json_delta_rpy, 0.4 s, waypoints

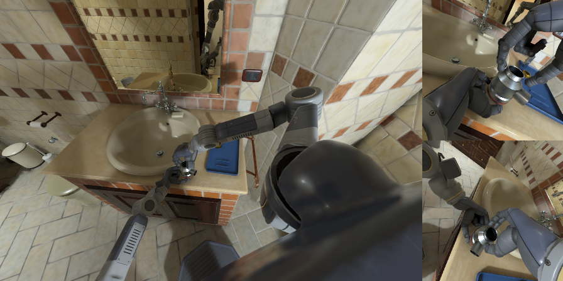R 454 -147 113, 0 -1 -100, 80 60 -1, 44, tips 15 17 124, 24 76 125, 6 76 125, -10 40 64, -22 39 58. L 459 -136 28, -11 -86 -50, -99 13 0, 33, tips 15 -13 124, 15 -77 125, 7 -45 63, -10 -43 56, -22 -42 51. Base. Head -35 48. Camera 98 -46 670, 55 -38 -75, -57 -82 0

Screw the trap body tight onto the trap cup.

{"right": {"position": {"x": 2.4, "y": -0.7, "z": 0.6}, "rotation": {"roll": 0.5, "pitch": -0.1, "yaw": 21.6}, "grip": 0.47, "thumb": {"thumb_x": 0.1, "thumb_y": -0.2, "thumb_z": 0.0}, "index": {"index_x": 0.0, "index_y": 0.1, "index_z": 0.0}, "middle": {"middle_x": 0.0, "middle_y": 0.1, "middle_z": 0.0}, "ring": {"ring_x": 0.0, "ring_y": 0.1, "ring_z": 0.8}, "little": {"little_x": 0.6, "little_y": 0.0, "little_z": 1.1}}, "left": {"position": {"x": -0.1, "y": 0.1, "z": 0.2}, "rotation": {"roll": -0.1, "pitch": 0.0, "yaw": 0.2}, "grip": 0.19, "thumb": {"thumb_x": 4.4, "thumb_y": -32.5, "thumb_z": -7.0}, "index": {"index_x": 4.3, "index_y": 31.1, "index_z": -9.1}, "middle": {"middle_x": 0.0, "middle_y": -0.1, "middle_z": 0.0}, "ring": {"ring_x": -0.1, "ring_y": -0.3, "ring_z": -0.2}, "little": {"little_x": 0.4, "little_y": 0.0, "little_z": 0.1}}, "base": {"forward": -0.2, "left": -0.2, "turn_left": 0.0}, "head": {"pan": 0.3, "tilt": 0.0}}
